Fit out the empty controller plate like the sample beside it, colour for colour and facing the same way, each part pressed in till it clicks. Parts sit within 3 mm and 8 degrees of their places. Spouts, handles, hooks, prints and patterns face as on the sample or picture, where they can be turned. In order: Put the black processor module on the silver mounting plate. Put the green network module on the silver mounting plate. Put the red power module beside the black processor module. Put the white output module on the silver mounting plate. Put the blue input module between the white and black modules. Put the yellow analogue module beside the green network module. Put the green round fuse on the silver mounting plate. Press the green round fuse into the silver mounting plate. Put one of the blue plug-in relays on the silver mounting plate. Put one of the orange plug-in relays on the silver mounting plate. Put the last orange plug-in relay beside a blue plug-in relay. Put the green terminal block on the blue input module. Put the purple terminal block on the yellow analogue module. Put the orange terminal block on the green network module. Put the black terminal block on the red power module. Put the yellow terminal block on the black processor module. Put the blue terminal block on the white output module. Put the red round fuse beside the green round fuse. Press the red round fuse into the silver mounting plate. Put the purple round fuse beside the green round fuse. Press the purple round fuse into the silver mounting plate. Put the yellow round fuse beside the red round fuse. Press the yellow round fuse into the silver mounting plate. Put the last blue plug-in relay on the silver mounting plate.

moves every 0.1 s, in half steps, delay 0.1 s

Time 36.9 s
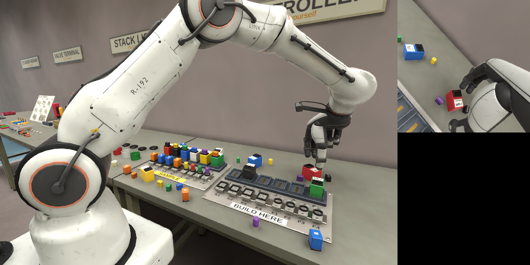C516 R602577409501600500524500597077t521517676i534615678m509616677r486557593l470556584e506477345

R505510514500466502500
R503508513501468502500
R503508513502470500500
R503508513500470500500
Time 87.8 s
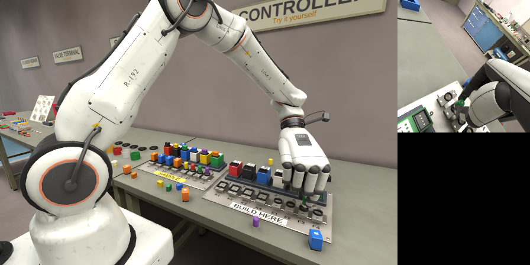C516 R572587365500600499493499400003t522548676i523580678m509564589r485561579l469560572e494471354

hold
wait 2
R498498501
hold
hold
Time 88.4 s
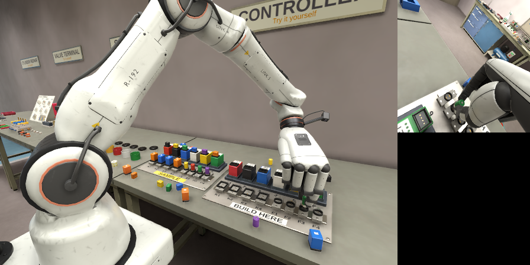C516 R572587366500600499493499400003t522548676i523580678m509564589r485561579l469560572e494471354

hold
R496502501500500498500
R494508501
R496510501500500498500
R498510500
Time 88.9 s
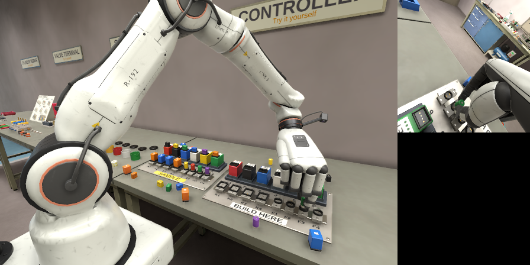C516 R572588366501600499493499400003t522548676i523580678m509564589r485561579l469560572e493471354

R498508500
R498506500
hold
hold
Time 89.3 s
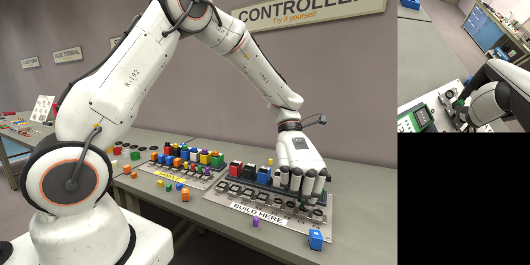C516 R572590366501600499493499400002t522549676i523580678m509564589r485561579l469560572e494471355

Rt502512496i501488496
R499500498t501504499i501496499
R499498498t500499500i500501500
Rt500499500i500501500
R498498500t500498500i500502500
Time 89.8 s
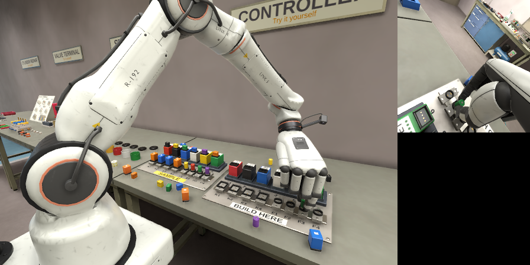C516 R572589366501600499493499400004t522547676i523581678m509564589r485561579l469560572e494471355

Rt500498500i500502500
Rt500495500i499507500m500499502r500499502l500499502
R498494500t500490500i499512500m500500503
R499480498t500486500i499516500m500498509r500497508l501497507
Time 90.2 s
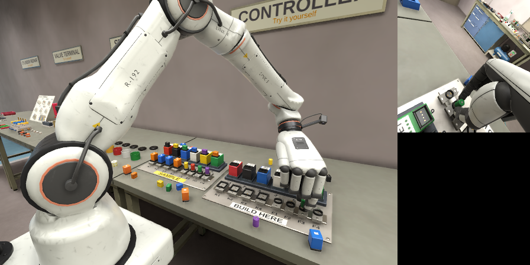C516 R572589366501600499493499400011t521543677i523587678m509564590r485560581l468559573e494471355

R498466500t500490500m500499506r500498506l502496506
R498470510500496500500t500496500i499506500m499499509l501498507
R497480522500490500500m499500508r500500503l501500505
R494490532500488500500m500500507r500500503
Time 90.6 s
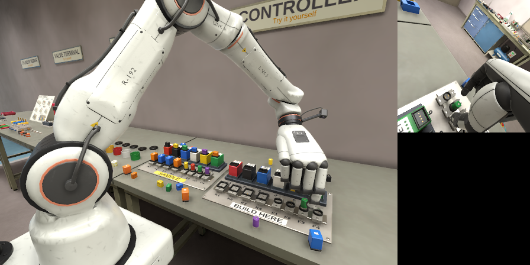C516 R572584368501600499496499400029t521532677i522601678m509562600r486558588l469555581e491469354

R493496537502488500500m500500503r500500503l501500503
R495502530501488502500m500500502r500500503
R496506518501488502500r500500503
R497516505502492500500
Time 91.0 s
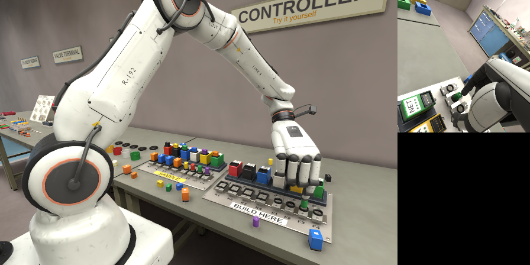C516 R571584374500600499504499400029t521532677i521601678m509562605r486558591l470555584e490470356

R496526501r500499501
R494536499r500499501
R492544500i501498500
R491544502i501498500
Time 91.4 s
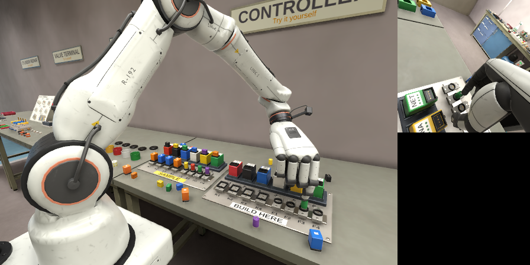C516 R571585375502600497507497400029t521532677i521602678m509562606r486557594l470556585e490470358

R493540502
R498520501i500497501
R499498498
R499482487509502504500i500496501
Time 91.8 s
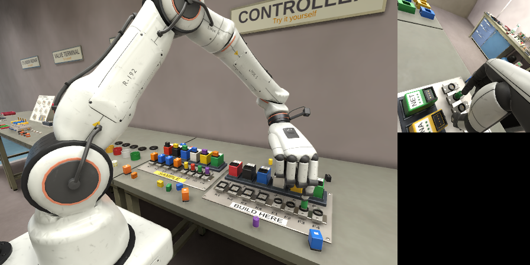C516 R571585375502600496507496400030t521532677i521603678m509562606r486557594l470556585e490470358

R497470470508508502500i500496500
R492472440506518501500i500499500
R487486410504526501500i500501500
R484500395502530500500
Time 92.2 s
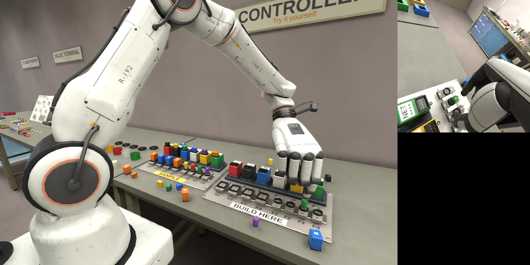C516 R570580369500600500501500400028t521532677i522600678m509562606r486557594l470556585e488467353

R484508395500530500500
R487520410498526501500
R488530429498522501500
R491532453498514500500
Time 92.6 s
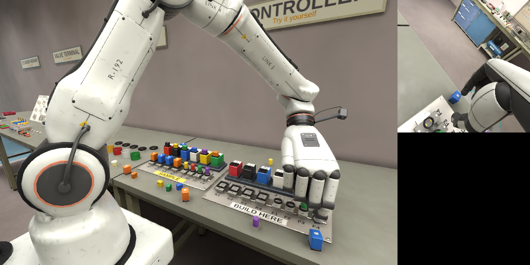C516 R567583346500600501478501403028t521532677i522601678m509562606r486557594l470556585e489464343

R494524472498508500500
hold
R499502498
hold
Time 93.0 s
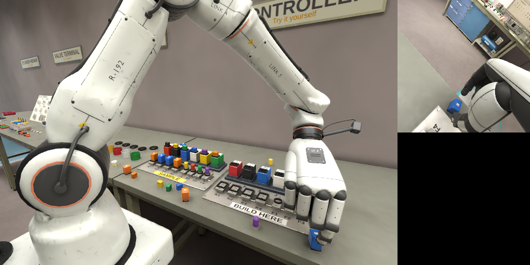C516 R566587340500600501472501404028t521532677i522601678m509562606r486557594l470556585e491465343

hold
R499514498500502500500t500503500i500496500
R499528498500504500500t500505500i500494500
R499532498t500505500i500494500
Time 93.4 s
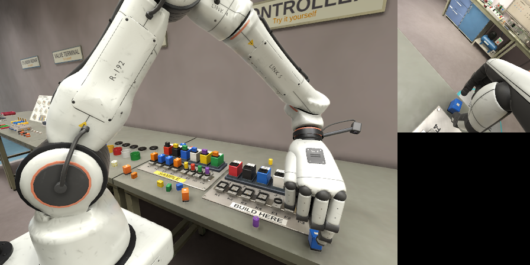C516 R566589340500600500472500404027t521532677i522600678m509562606r486557594l470556585e492466343

R500524500t500504500i500493499
R498516500t500504500i500494500
R498508500t500504500i500495500
Rt500504500i500495500
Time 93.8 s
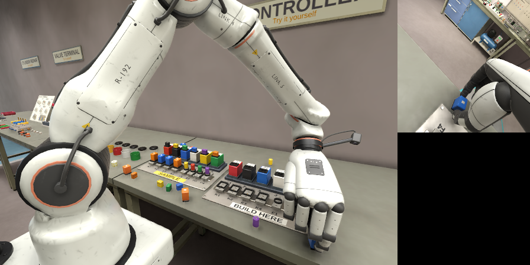C516 R566595340500600500471500404016t522539677i522591678m509562606r486557594l470556585e495468344

Rt500504500i500494500
Rt499500500i500498500
Rt500509498i501491497m500500498r500501498l500500498
Rt502519494i503482493m500499495r500500496l501500496
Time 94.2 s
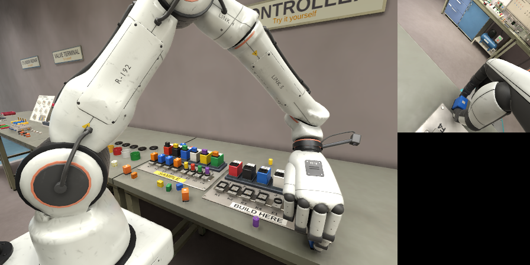C516 R566595340500600500471500404013t522541677i522588679m509562606r486557594l470556585e495468344

R498496501t503527491i504476490r500500496
R494480509500502500500i504477491m500500495r500500496l501501496
R487464520500504500500i504476491m500500495r500500496l501501496
R475458545500508500500r500501496
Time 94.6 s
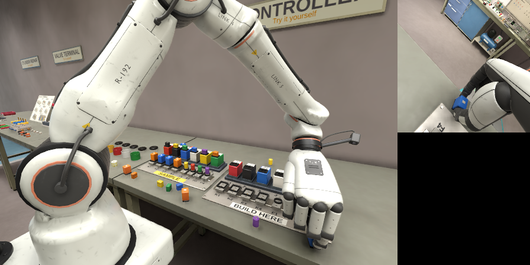C516 R565592342500600500470500405010t522543676i523586678m509562600r486557588l470556580e493466344

R459464568500512500500i504475491m500500496r500501496l500501497
R451472583500514500500m500500496r500501496l500501497
R448480586500516502500
R450488587500516502500m500500496r500501497l500501497
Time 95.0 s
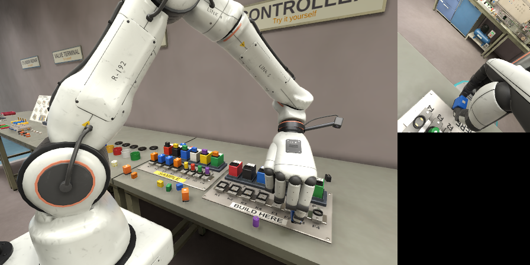C516 R556585357501600500461500408010t522543676i523587678m509562594r486558583l470558575e488465349

R450496589501516502500
R448498588501516502500m500501497r499502498l500501498
R448500586501516502500
R455502578501514502500m500502498r499502499l500501499
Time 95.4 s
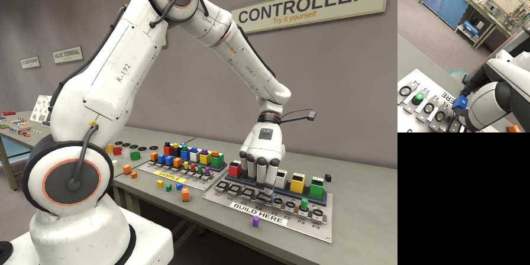C516 R546584376500600499450499413010t522543676i523587678m509563590r486559581l469559573e487467357

R462506563503512503500
R473506543504508501500
R484506525502504500500
R491504512
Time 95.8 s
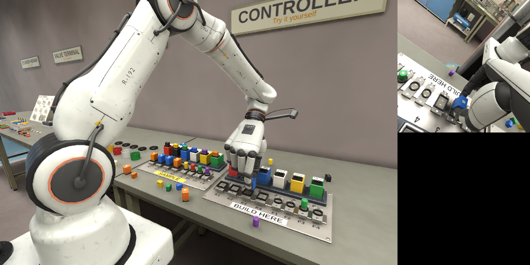C516 R539585388500600499444499417011t522543676i523587678m509564589r485561580l469560572e486470361

hold
hold
R500498498502500500500
R500500498
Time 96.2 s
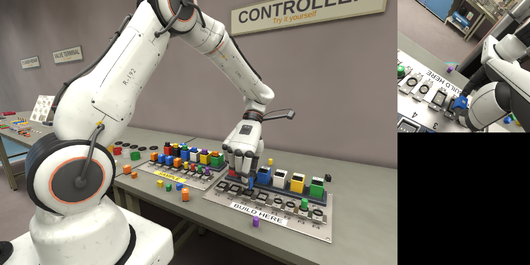C516 R538586389499600499443499418011t522543676i523587678m509564589r485561580l469560572e487470362

R499504496502502500500
R497510495
R499514498
R499514498
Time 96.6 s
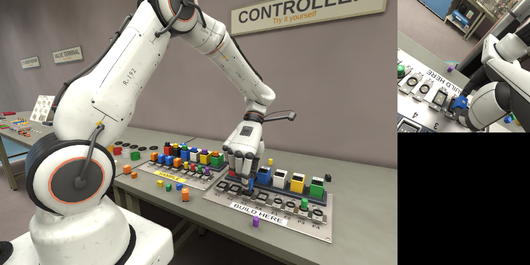C516 R538587389499600500443500418011t522543676i523587678m509564589r485561580l469560572e487470361

R499516498
R497518497
R497524497
R497530497
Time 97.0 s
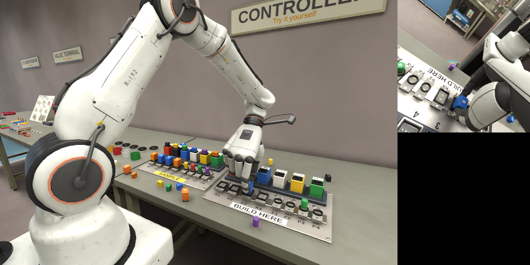C516 R538590389499600501443500418011t521543676i523586678m509564589r485561580l469560572e488471362

R497530497
hold
R497526497
hold
